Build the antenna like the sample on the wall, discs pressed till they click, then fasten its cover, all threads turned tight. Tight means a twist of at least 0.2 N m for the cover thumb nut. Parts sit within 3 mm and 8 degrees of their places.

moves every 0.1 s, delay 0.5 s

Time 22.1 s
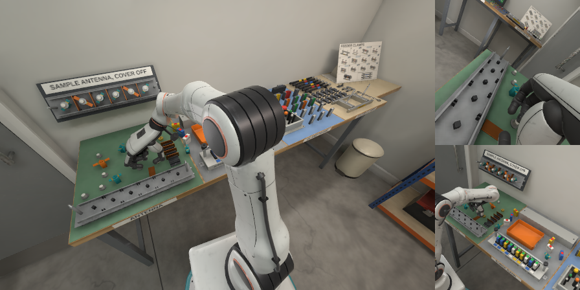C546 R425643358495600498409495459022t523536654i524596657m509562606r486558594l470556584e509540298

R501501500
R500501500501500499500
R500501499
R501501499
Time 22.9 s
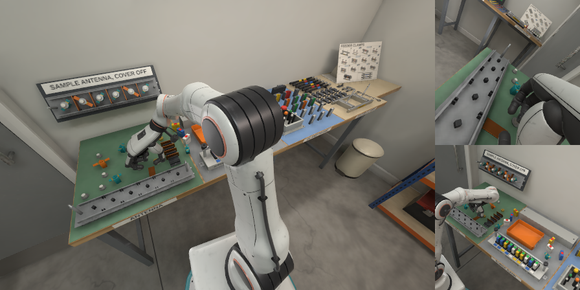C546 R425645359496600499408496460022t523536654i524596657m509562606r486558594l470556584e508540299

hold
hold
hold
hold
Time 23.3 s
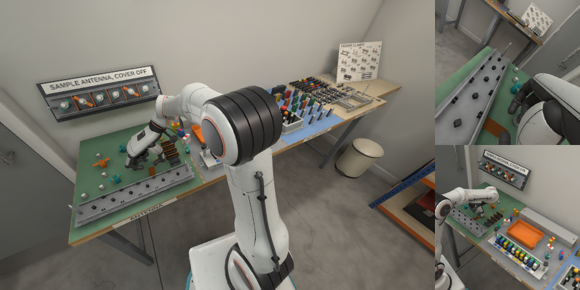C546 R425646359496600499408496460022t523536654i524596657m509562606r486558594l470556584e508541299

hold
R501498499
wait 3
R502506499500501500500
R502512499
R501515499
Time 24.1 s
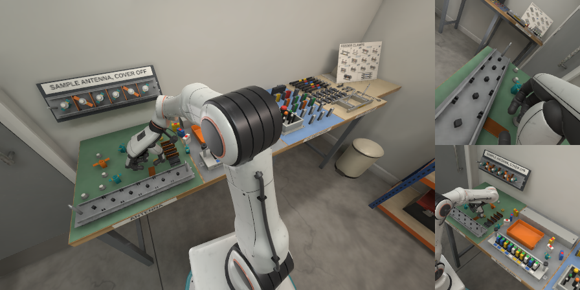C546 R425645359496600499408496460022t523536654i524596657m509562606r486558594l470556584e508540299

R501515500500501500500
R501513499
R502509499
R501506499
R501505500
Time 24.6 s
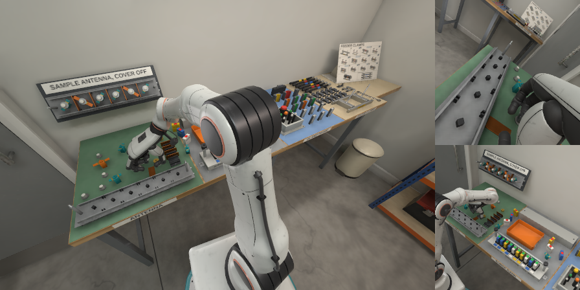C546 R425648358496600499408496461022t523536654i524596657m509562606r486558594l470556584e508541299

hold
hold
R501500499t500502500i500497500
Rt501504500i501495500
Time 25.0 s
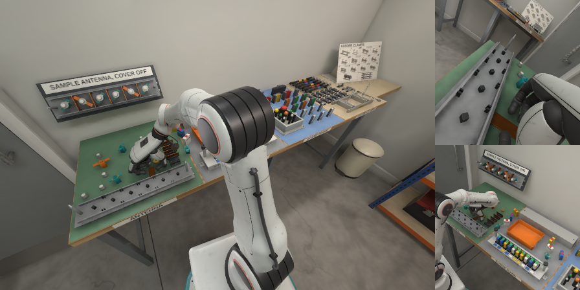C546 R425654358497600498408496462022t523536654i524596657m509562606r486558594l470556584e507542301

hold
Rt501503500i501495500
Rt500502500i500495500
Rt500502500i500495500
Rt500503500i500495500
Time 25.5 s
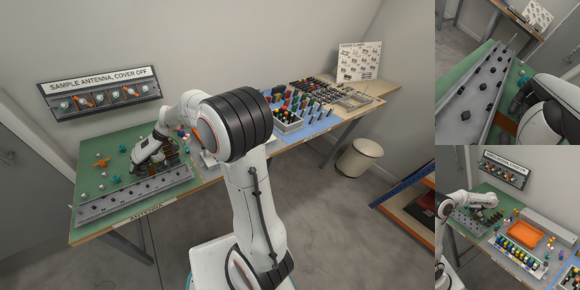C546 R425656358497600499408496462020t523537654i524595656m509562606r486558594l470556584e506542302

Rt500503500i500495500
Rt500504500i501495500
Rt500499500i500499500
Rt500502499i500497499m500500497r500500498l500500498
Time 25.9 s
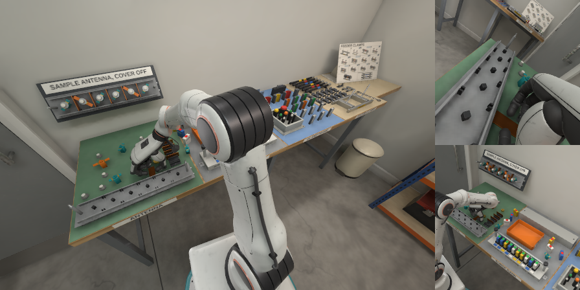C546 R425656358497600499408496462013t524541654i525589656m509562606r486558594l470556584e506542302

Rt500503498i500497498m500499495r500500496l501500496
Rt501505499i501496499r500500496
Rm500500495r500500496l501501496
Rt500504499m500500495r500500496l501501496
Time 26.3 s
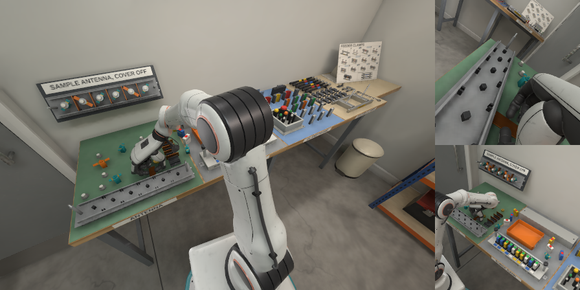C546 R425656358497600499408496462009t524543655i525585657m509562605r486558594l470556584e506542302

hold
Rm500500496r500501496l500501497
hold
Ri500496498m500501497r499501497l500501497
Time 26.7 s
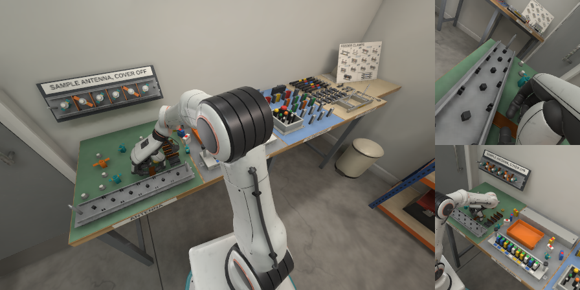C546 R425656358497600499408496462008t525544655i526585657m509561600r486557589l470556580e506542302

hold
Rm500502498r499502498
hold
R501500500
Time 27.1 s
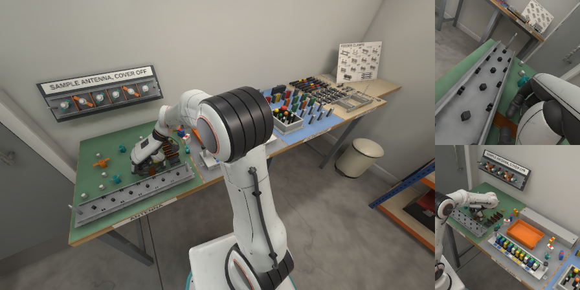C546 R425656358496600499408496462008t525544655i526585657m509561594r486558584l470558576e506542302

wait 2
R501498500
R501496500
R501493500
R501491499
R501490499
R501489500
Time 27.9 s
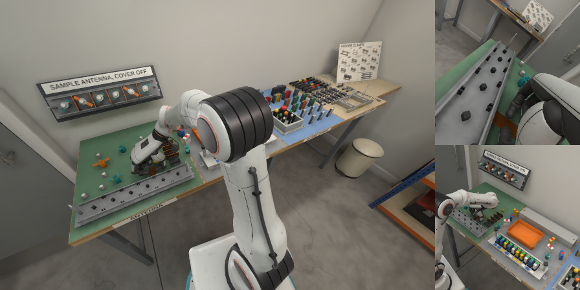C546 R425656358497600499408496462009t525544655i525585657m509563592r485560582l470558574e506542302

R501489500
R501491499
R501495499
hold
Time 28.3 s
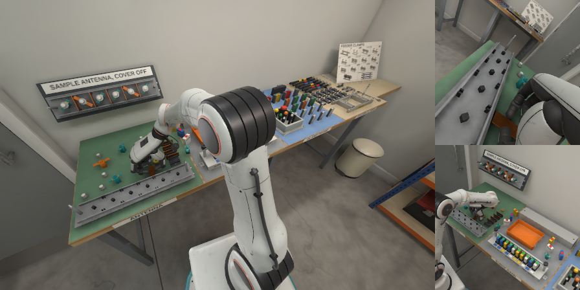C546 R425653358497600499408496462009t525544655i525585657m509563592r485560582l470558574e507542301

hold
R501498509500496499500
R501497518501491498500
R501498525502488497500
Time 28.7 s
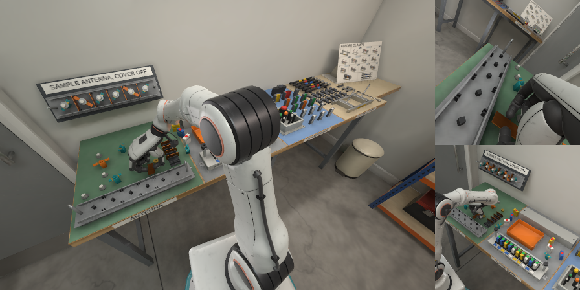C546 R425649358496600499408496462009t525544655i525585657m509563592r485560582l470558574e508541299

R501498526502488496500
R501501521502491497500
R501505514501493498500
R502507507
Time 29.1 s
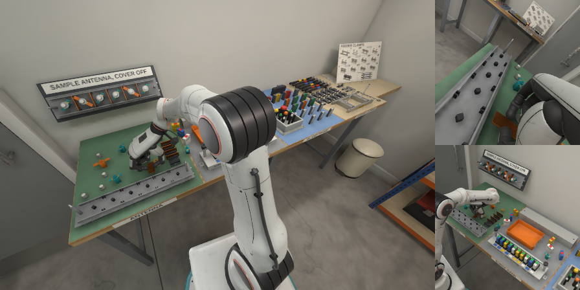C546 R425649361498600499410497458009t525544655i525585657m509563592r485560582l470558574e507542301

R501506502
R501503499501500500500
hold
hold
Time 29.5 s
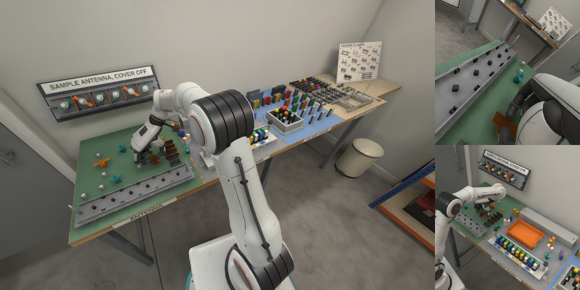C546 R426650372502600501418503443009t525544655i525585657m509563592r485560582l470558574e501549312

hold
Rt500502499i501498499
R501500500t500501500i500499500
Rt500499500i500501500
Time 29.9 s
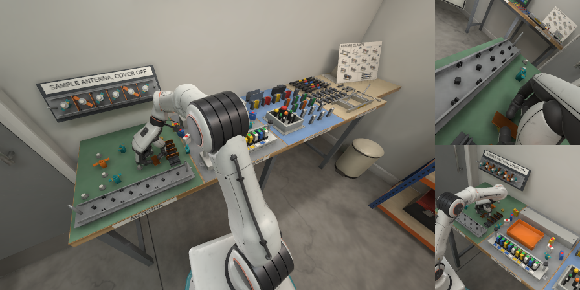C546 R426652372503600502419503442009t525544655i525585657m509563592r485560582l470558574e500549313

R501498499t500498500i499502500
R501490499t500497500i500503500
R502482499499501500500t500496500i500503500
R503480501497509501500t499493500i499509500m500499505r500499503l500499502
R504482503494517502500t499495500i499509500m500499508r500500505
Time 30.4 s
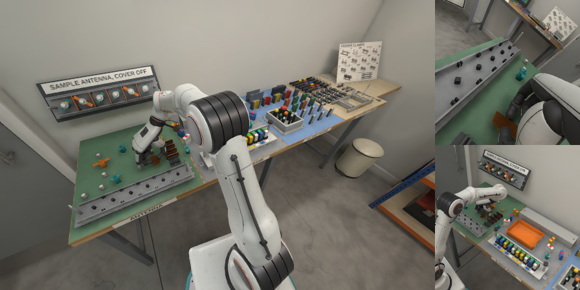C546 R426652372503600502419503442010t525544655i525585657m509563592r485560582l470558574e500549313

R506487504491524503500m500500509r500499506l501498507
R507492504490528503500m500499508r500500505
R507495504490529503500l500500504
R507496504490529503500r500500503l500500503
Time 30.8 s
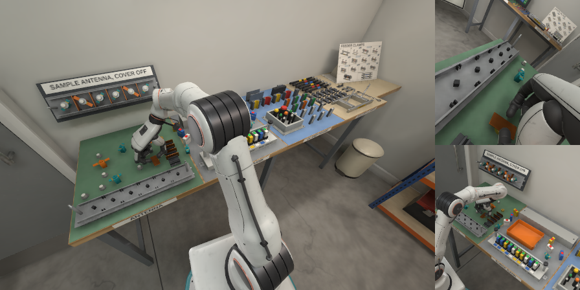C546 R426648372503600502418503442014t525541655i525588657m509563592r485560582l470558574e501549312

R508497504490530504500t500501500m500500501r500500503
R508497503490530504500l501500502
R509497503490530503500r500499502l501500502
R508497503490530503500m500500501
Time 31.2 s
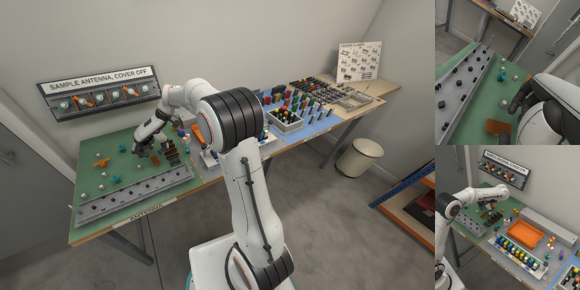C546 R428642373497599487402494479023t524536655i524597657m509562603r486559589l470556581e508544308

R508496502491530503500r500499501
R508497502491529502500
R508498501491528502500
R507500501491526503500
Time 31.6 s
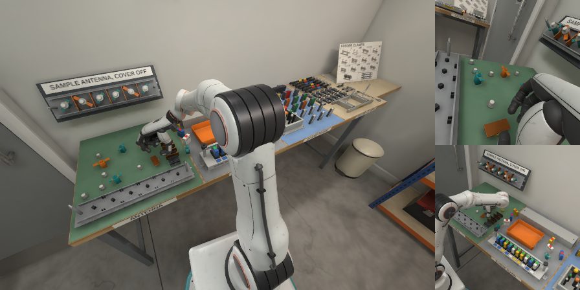C546 R430641375483595475404490526022t524536655i524597657m509561605r486559592l470556584e513540301

R505504500494519502500
R503508500497511500500
R501506499499505499500
R501501499
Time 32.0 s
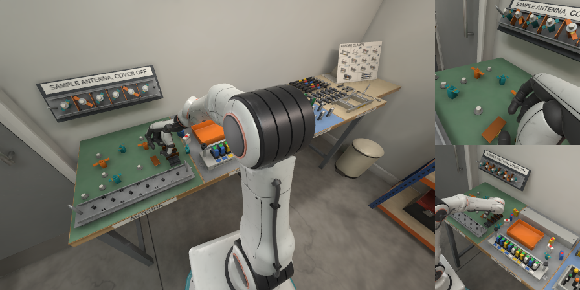C546 R432640376467590471426494567022t524536655i524597657m509561606r486558594l470556585e518537291

R501499500501500500500
R501499500
hold
Rt506500506i504493503m499496494r500498493l500499494
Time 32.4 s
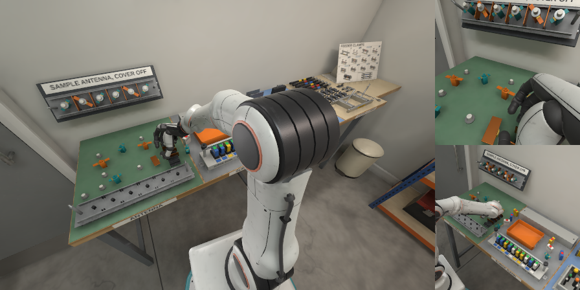C546 R433641377458586473444499583022t524536655i524597657m509561606r486558594l470556585e519536288

Rt507500506m499499491
Rt507500506i504493503m499499491r500498494l501498495
Rt503499504i502498503m499499492r500498495l501499497
Rt501498504i501500504m500497494
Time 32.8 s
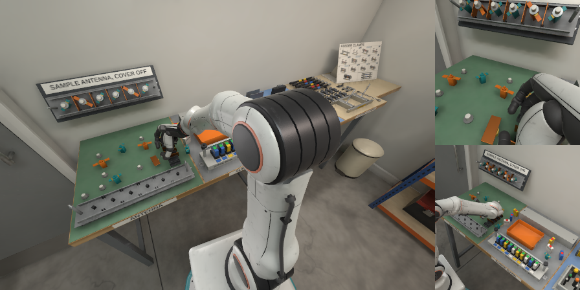C546 R433642377457587474445499584022t524536655i524597657m509561606r486558594l470556585e519536288

Rt500498503i500502503m500498496
Rt500498503i500504503
Rt500498503i500504504
Rt500498503i500504503
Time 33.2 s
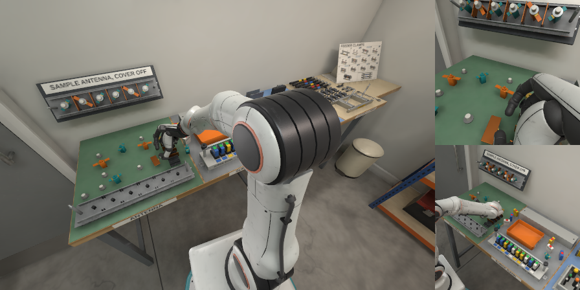C546 R433642377458587474445499584018t531536661i528590660m508560597r486555587l470554579e519536288

Rt500498503i500504503
Rt500498502i500504503
Rt500498502
Rt501497502i501504503
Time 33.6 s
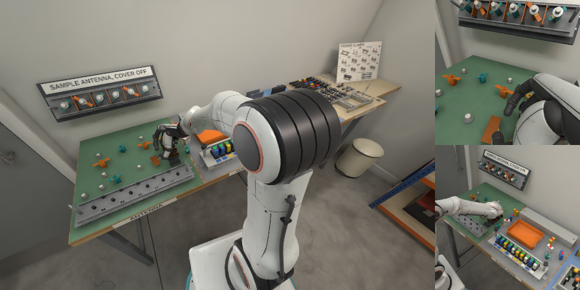C546 R433642377458587474445499584020t531533666i529593665m508557591r486554584l470554577e519536288

Rt502496503i500492502
Rt502494504i500504503
Rt499493504i500507502
Rt497493504i500512503
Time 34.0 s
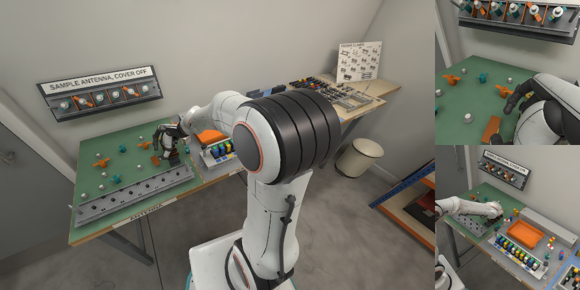C546 R433642377458587474445499584026t532530670i529599670m508557591r486554584l470554577e519536288

Ri500507502
Ri500505502
Ri500505502
Ri500505502
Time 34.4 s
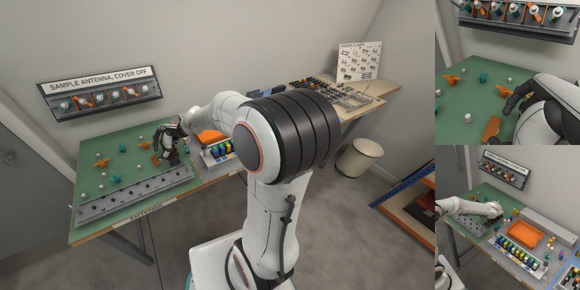C546 R433642377458587474445499584035t533524675i529602674m508557591r486554584l470554577e519536288

Ri500504501
hold
hold
R498505498500499499500
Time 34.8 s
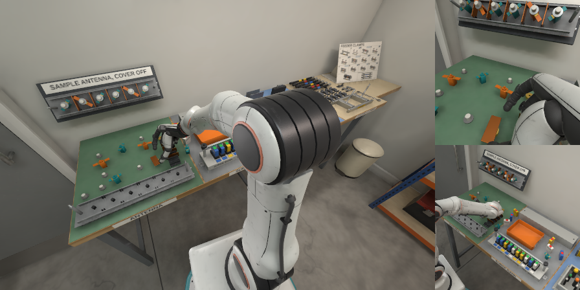C546 R433642377458587474445499584044t530519677i530611677m508557591r486554584l470554577e519536288

R496511497500497498500
R496514497
R497512497500499499500
R498510497
R499509498
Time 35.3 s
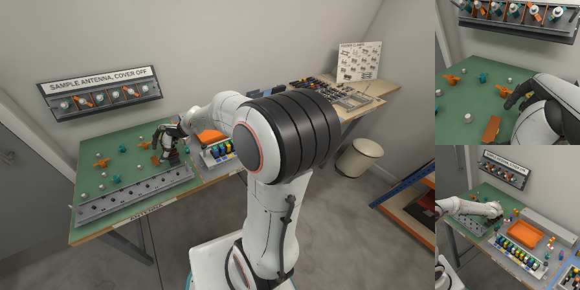C546 R433642377458587474445499584046t530519677i530615678m508557591r486554584l470554577e519536288

R500505499
hold
hold
Rt500505500i501496500
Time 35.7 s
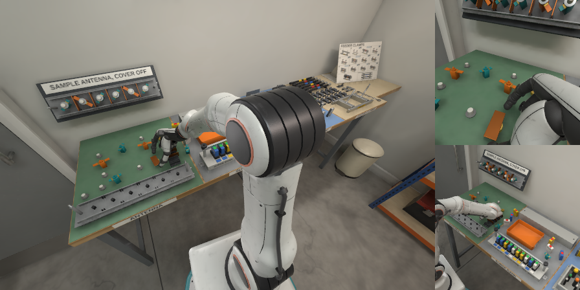C546 R431648375461588472443500582046t530519677i530615678m508557591r486554584l470554577e517537291

hold
hold
Ri500497501
Ri500497501
Ri500496500
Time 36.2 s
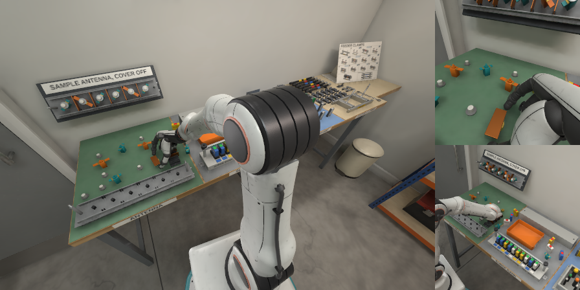C546 R431650375461588472443500582045t530520677i530614678m508557591r486554584l470554577e516537292

Ri500494500
hold
Rt501501500i499495500
Rt502502500i499494499
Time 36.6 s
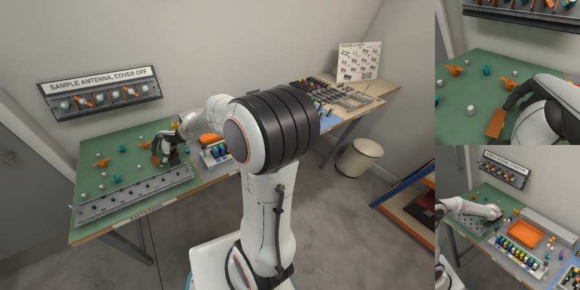C546 R431650375461588472443500582038t530524677i530610679m508557591r486554584l470554577e517537292

Rt502503499i499494499
Rt502505499i499494499
R500498499t502506499i499494499
R500490499t502508499i500494499
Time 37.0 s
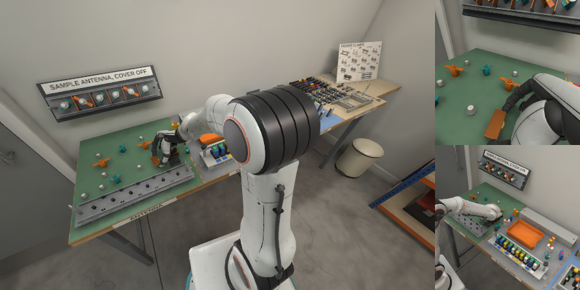C546 R431650375461588472443500582037t530523677i530606679m508557591r486554584l470554577e517537292

R501483499501500499500
R501483497504500493500
R499487496506500488500
R498489496508501487500
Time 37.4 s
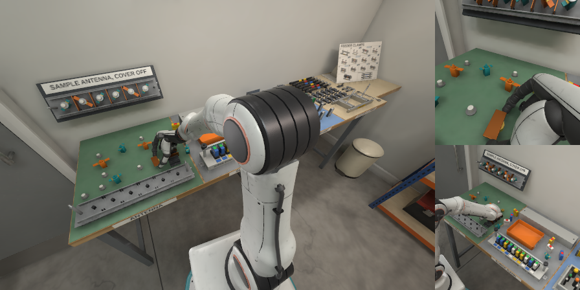C546 R431650375461588472443500582037t533522677i529604678m508557591r486554584l470554577e517537292

R499490496508501487500
R499492496508500487500
R499493496507500487500
R499494496507501488500
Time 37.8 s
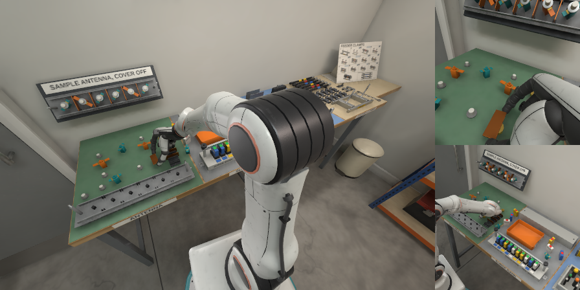C546 R431644375469592477443502582036t534523677i529604678m508557591r486554584l470554577e518536286

R499494496507501488500
R499494495508501486500
R499494496509501485500
R499495495509501485500
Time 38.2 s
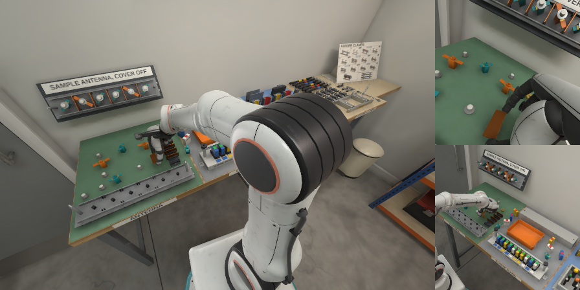C546 R431642374488598488445503583036t534523677i529604678m508557591r486554584l470554577e519535282

R499496494509501484500
R500495493511501480500
R500495491513501475500
R499495490515502473500
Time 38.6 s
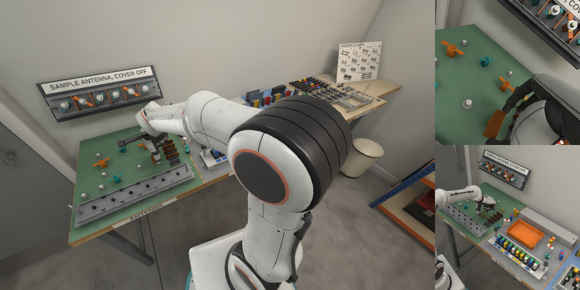C546 R432640373504600498447504584036t534523677i529604678m508557591r486554584l470554577e518535280

R500497489516502472500
R501498489516502471500
R502499489515502472500
R502500491512502477500
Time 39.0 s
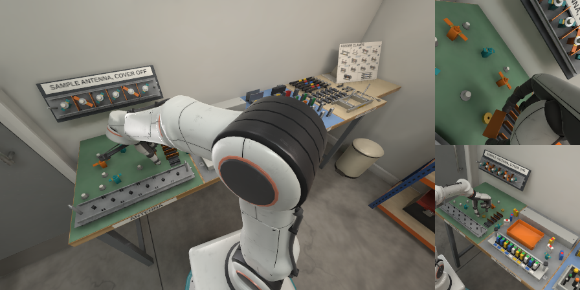C546 R433637371536592516450505586036t534523676i529604678m508557591r486554584l470554577e511536281

R502500494508502484500
R503501497504501490500
R502501498
R502500499
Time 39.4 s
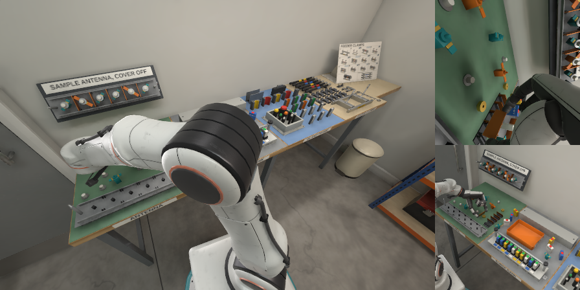C546 R434634367569565533454503589036t534523676i529604678m508557591r486554584l470554577e495541284

hold
hold
hold
R502500500
